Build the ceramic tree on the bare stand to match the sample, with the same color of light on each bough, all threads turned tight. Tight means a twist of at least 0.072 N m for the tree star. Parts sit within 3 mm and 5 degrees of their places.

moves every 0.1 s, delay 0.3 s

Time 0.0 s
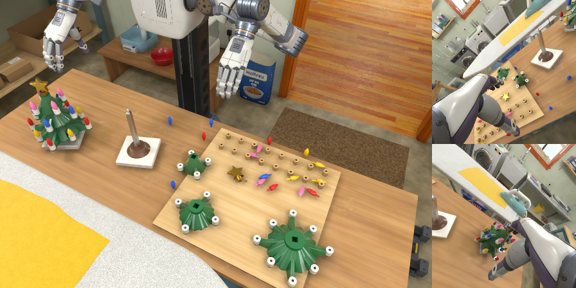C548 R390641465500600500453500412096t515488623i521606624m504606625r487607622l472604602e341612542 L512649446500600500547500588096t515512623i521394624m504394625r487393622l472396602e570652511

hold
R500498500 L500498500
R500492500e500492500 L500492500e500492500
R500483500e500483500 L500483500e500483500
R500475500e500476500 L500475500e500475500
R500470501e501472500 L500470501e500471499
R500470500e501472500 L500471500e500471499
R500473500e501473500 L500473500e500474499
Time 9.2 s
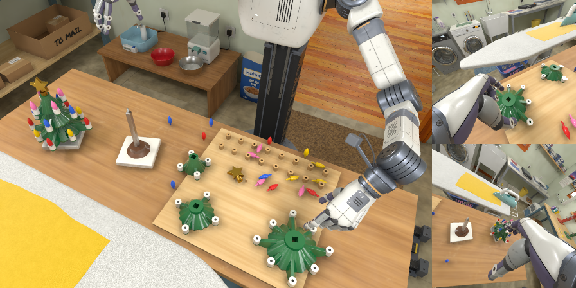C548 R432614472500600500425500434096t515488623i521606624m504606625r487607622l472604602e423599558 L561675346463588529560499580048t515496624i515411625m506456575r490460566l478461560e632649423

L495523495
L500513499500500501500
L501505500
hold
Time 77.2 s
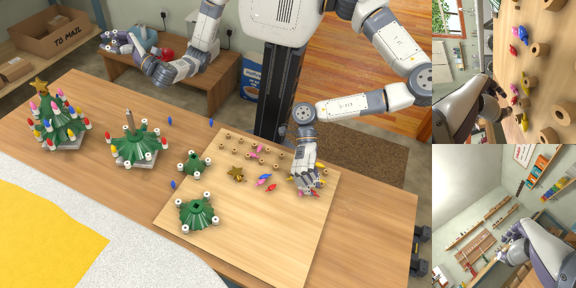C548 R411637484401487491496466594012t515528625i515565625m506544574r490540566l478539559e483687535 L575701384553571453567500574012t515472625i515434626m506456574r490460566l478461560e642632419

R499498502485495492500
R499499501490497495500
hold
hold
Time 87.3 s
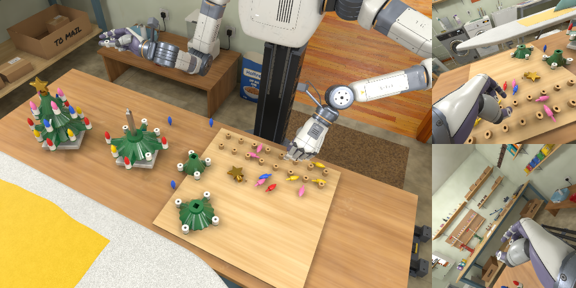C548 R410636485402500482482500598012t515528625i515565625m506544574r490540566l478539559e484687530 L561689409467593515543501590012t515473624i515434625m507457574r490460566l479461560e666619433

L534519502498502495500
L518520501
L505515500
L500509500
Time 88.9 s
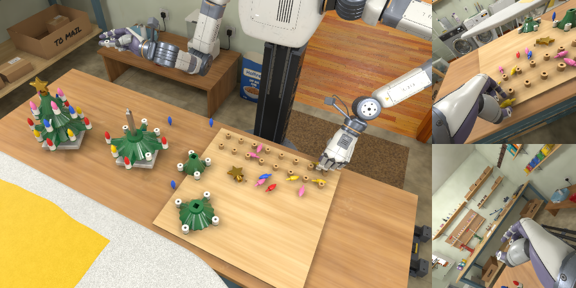C548 R410636485402500482482500598012t515528625i515565625m506544574r490540566l478539559e484687530 L587705411477597512546500589012t515473624i515434625m507457574r490460566l479461560e677614445

hold
Lt500496500i501504500
Lt500496500i501504500
Lt500496499i501507498
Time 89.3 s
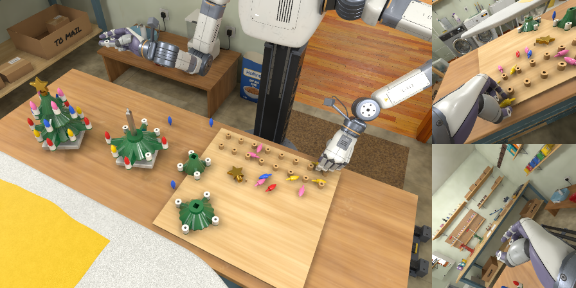C548 R410636486402500482482500598012t515528625i515565625m506544574r490540566l478539559e484687530 L587706411477597512546500589010t515471624i515436625m507457574r490460566l479461560e677614444

Lt501485495i502518494m500500498r500500498l500500498
Lt502479492i504524490m500500497r500500497
Lt503476491i505524490m500500497l501500497
L501499500t503476490m500500497r500500497
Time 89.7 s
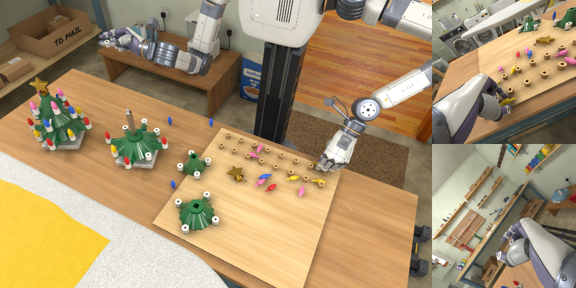C548 R410636486402500482482500598012t515528625i515565625m506544574r490540566l478539559e484687530 L587706411477597512546500589004t515467624i516440625m507457574r490460566l479461560e677614444

L500490500m500500497r500500497l501499497
L499480500499501500500t502480492i504520491m500500497
L492475500494504500500t501488496i502513495m500500497r500500497l500500498
L485478502490509499500t500497499i501505499m500500497l500500498
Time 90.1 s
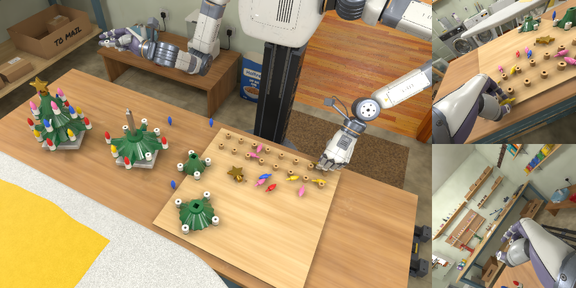C548 R410636486402500482482500598012t515528625i515565625m506544574r490540566l478539559e484687530 L587706411477597512546500589001t515465624i516442625m507457570r490460562l479461556e677614444

L473481503486512498500t500497499i499504499m500500497r500499497l500500498
L465483502484513498500t501497499i501503499m500499498r499499499l500499499
L458486502483514498500r499498500
L456487502483514498500m500500501e477517474
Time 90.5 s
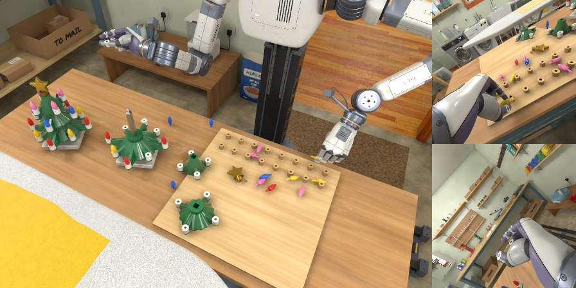C548 R410636486402500482482500598012t515528625i515565625m506544574r490540566l478539559e484687530 L583697411479598505553507585003t515466624i516441625m507456566r491460559l479460553e678612446

L453488503483514498500t500495499i500505499e473518471
L453489503483514498500t500493498i500507498m499500500
L452490503483514498500i501508498m500499498r500500499l500499499
L451490502483514498500t501493498r500499498
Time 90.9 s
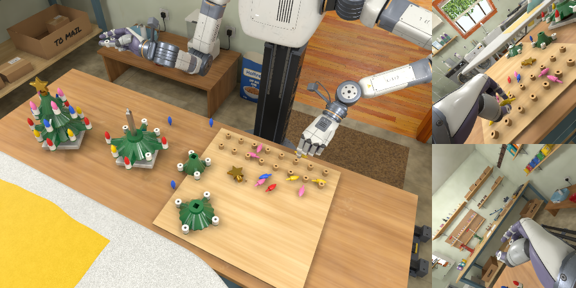C548 R410636486402500482482500598012t515528625i515565625m506544574r490540566l478539559e484687530 L568691411481597487568523570004t515467624i516441625m507456565r490458558l478459553e672618438

L450491502483514498500i501507498
L450492502484514498500t501494499i500506498e459514475
L450492502483514498500t501495499i500505498
L449492503483514498500m500500501r500501501
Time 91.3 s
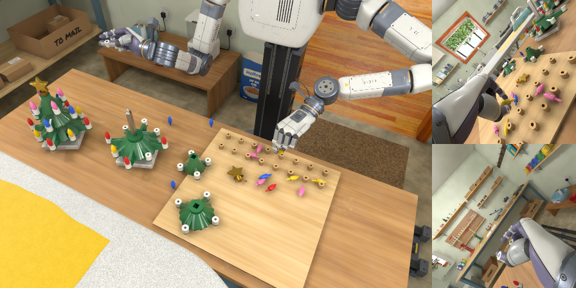C548 R410636485402500482482500598012t515528625i515565625m506544574r490540566l478539559e484687530 L549687412480593469580534550003t515466624i516441625m507455564r490457557l478458552e659625428

L450494503483514498500t501495499i501504499m500501502l501501501
L449494502483514498500t501496499r500501502e455508484
L449494502483514498500t501495499l501501501e454504485
L450494502484514498500t500496499i500504499m500500501l500500501e455502488
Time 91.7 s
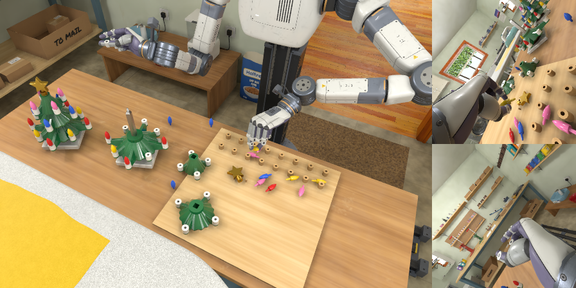C548 R410636485402500482482500598012t515528625i515565625m506544574r490540566l478539559e484687530 L530684412475585453588540526004t515467624i516441625m507455564r490458557l478458552e643631419

L449495502483514498500t500497499r500500501l500500501e456501490
L450496501483514499500m500500502r500500501e456500493
L450497501483514499500l501500501
L450497502484514498500t501495499i501505499
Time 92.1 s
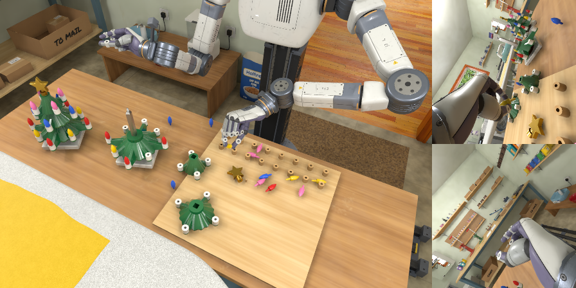C548 R410636485402500482482500598012t515528625i515565625m506544574r490540566l478539559e484687530 L510682412468574441592540500003t515466624i516440626m507456566r490458559l478459553e626633413

L451497502484514498500t501494499
L451498501483514498500t501493498i501506498m499500499l500500499e459495500
L452499501483514498500t500494499r500500499e459495502
L452499501483514498500t500496499i500505499e459495504
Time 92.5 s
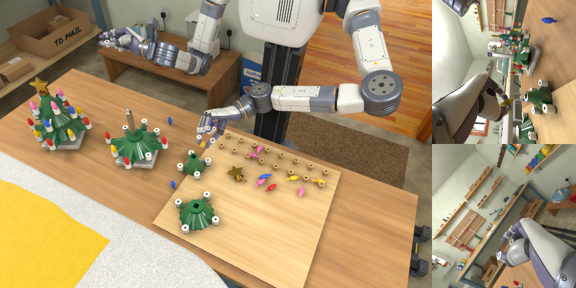C548 R410636485402500482482500598012t515528625i515565625m506544574r490540566l478539559e484687530 L490680412457561433590535474003t515467624i516441626m507456568r490458560l479459554e609633411

L454501501484514498500t500497499i500504499r500500501l500500501e462498506
L455502500483514498500t500497499i500503499m500500502
L457503500483514498500t500498499r500501502l501501502
L459505500484514498500i500502500m500500503r500501502l501501502
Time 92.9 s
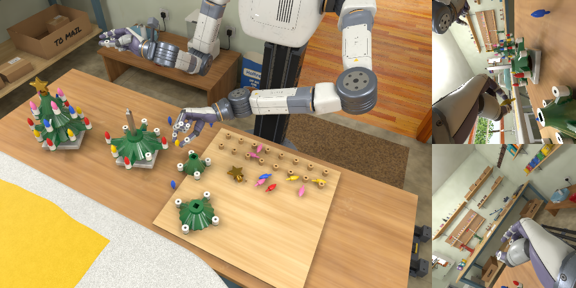C548 R410636485402500482482500598012t515528625i515565625m506544574r490540566l478539559e484687530 L471679413446546430584524451003t515466624i516441626m506456567r490458559l478459553e593631412

L466509500484514498500t500498500r500501502
L474513500486512498500t501495499i501504499
L487516500491508499500t500497500
L495516500495504499500
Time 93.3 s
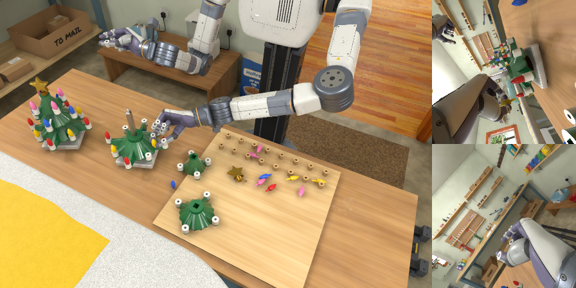C548 R410636486402500482482500598012t515528625i515565625m506544574r490540566l478539559e484687530 L454680413434532432574509433004t515467624i516440626m506456569r490459562l479460556e580632416

L500511500i500503499
L500504500m500500501r500500501l500500501
hold
Lt500497499m500500501
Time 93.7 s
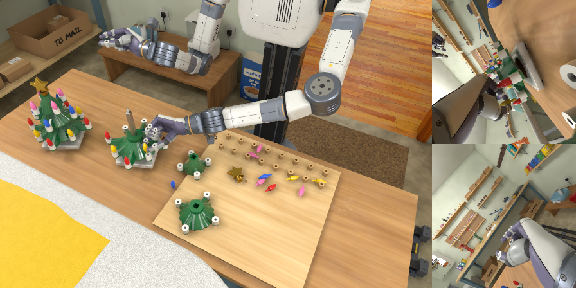C548 R410636485402500482482500598012t515528625i515565625m506544574r490540566l478539559e484687530 L449685413428526435567499426004t515467625i516441626m506456570r490460562l479460556e576641421

Li500502499m500500501r500500501l500500501
L501501500501500500500t500498499
L502503501502500501500i500502500m500500501
L502506502
